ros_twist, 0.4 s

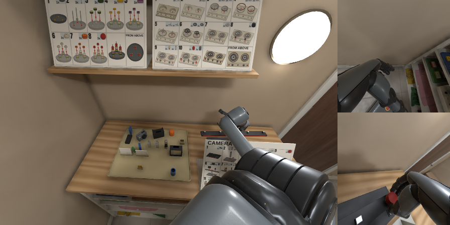R 241 -681 1057, 0 0 -100, -12 -99 0, 28, tips 13 24 123, 26 70 125, 6 68 123, -14 43 56. L 245 303 725, 26 -76 -60, -49 -64 59, 96, tips 17 13 122, 29 -106 123, 6 -107 125, -18 -107 121. Base. Head -40 42. Camera 114 -54 1654, 57 -48 -67, -64 -77 0

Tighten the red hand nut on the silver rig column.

right_twist: {linear: {x: 0.000, y: 0.000, z: 0.000}, angular: {x: 0.00, y: 0.00, z: 0.02}}
right_gripper: {position: 0.038}
right_thumb: {thumb_x: 0.006, thumb_y: -0.005, thumb_z: 0.003}
right_index: {index_x: -0.001, index_y: 0.003, index_z: 0.000}
right_middle: {middle_x: 0.000, middle_y: 0.006, middle_z: 0.001}
right_ring: {ring_x: 0.000, ring_y: -0.004, ring_z: 0.018}
left_twist: {linear: {x: 0.000, y: 0.000, z: 0.000}, angular: {x: 0.00, y: 0.00, z: 0.00}}
left_gripper: {position: 0.096}
left_thumb: {thumb_x: 0.000, thumb_y: 0.000, thumb_z: 0.000}
left_index: {index_x: 0.000, index_y: 0.000, index_z: 0.000}
left_middle: {middle_x: 0.000, middle_y: 0.000, middle_z: 0.000}
left_ring: {ring_x: 0.000, ring_y: 0.000, ring_z: 0.000}
cmd_vel: {linear: {x: 0.000, y: 0.000}, angular: {z: 0.000}}
head: {pan: 0.00, tilt: 0.00}
